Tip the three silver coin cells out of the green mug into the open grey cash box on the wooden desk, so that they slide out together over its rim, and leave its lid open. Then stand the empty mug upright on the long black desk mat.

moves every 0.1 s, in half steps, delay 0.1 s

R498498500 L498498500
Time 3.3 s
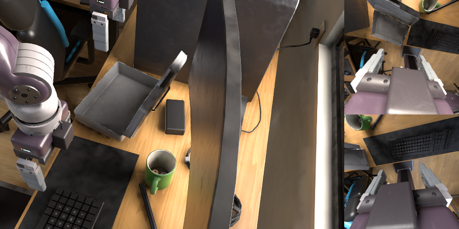C553 R458655335499600500473500404094e408548328 L477643411499600500473500404094e424541413

R510512503502494496500
R530532508503486490500
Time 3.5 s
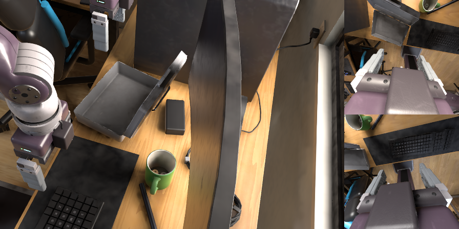C553 R458655335499600500473500404094e408548328 L477643411499600500473500404094e424541413

R539540512505478484500
R541538512507472480500
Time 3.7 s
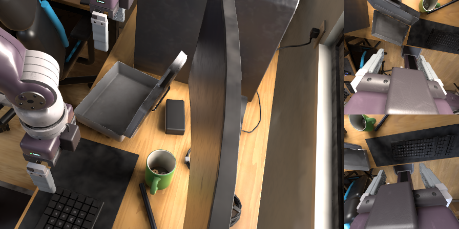C553 R462659336503600502479502402094e411550329 L477643411499600500473500404094e424541413

R537534510509470477500
R535532512509468475500
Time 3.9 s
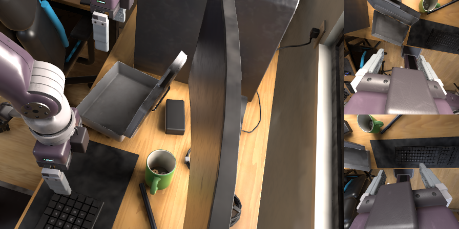C553 R466663338510599506490506401094e414553329 L477643411499600500473500404094e424541413

R535530512509468475500
R535532512507468476500
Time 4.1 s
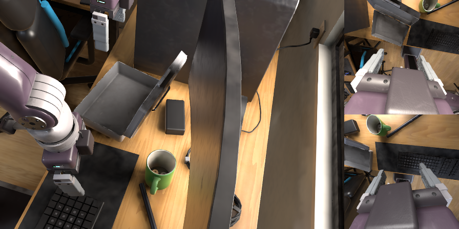C553 R470667339517598511503510401094e415555328 L477643411499600500473500404094e424541413

R537534512507468476500
R537532512507468476500
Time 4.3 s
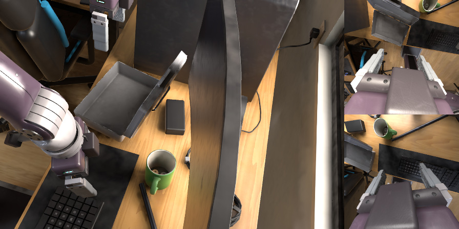C553 R474671341524596516515512402094e418559328 L477643411499600500473500404094e424541413

R535530512509468475500
R535530512509468475500
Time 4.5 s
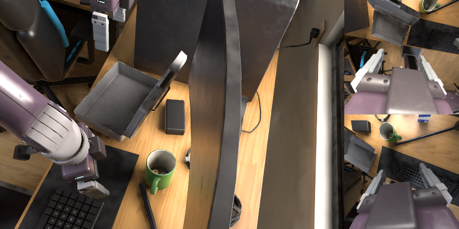C553 R478674342529593521527513405094e419563327 L477643411499600500473500404094e424541413

R535530512509468475500
R535530514507468476500
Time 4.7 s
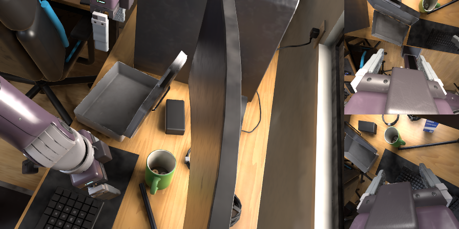C553 R482678343534590528539514409094e419570325 L477643411499600500473500404094e424541413

R535530514507468476500
R533528514509468475500
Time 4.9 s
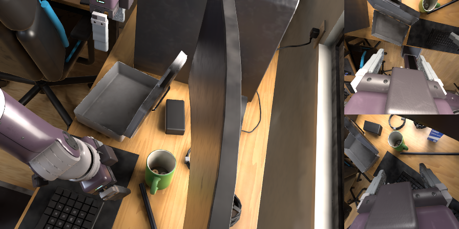C553 R486682345537586535551513415094e419577324 L477643411499600500473500404094e424541413

R531528514509468475500
R529528512509468475500
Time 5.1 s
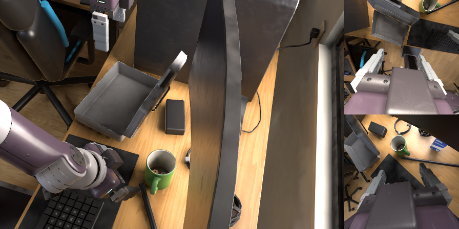C553 R489685346539582542562511422094e420584322 L477643411499600500473500404094e424541413

R529528514509468477500
R529528514509468477500
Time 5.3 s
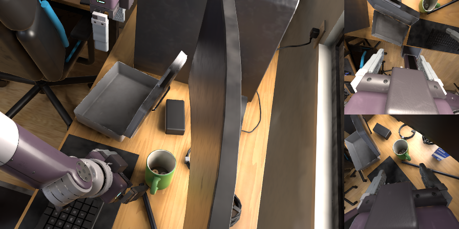C553 R493688348540577550571508430094e421591321 L477643411499600500473500404094e424541413

R531530516507474478500
R535538518505480482500
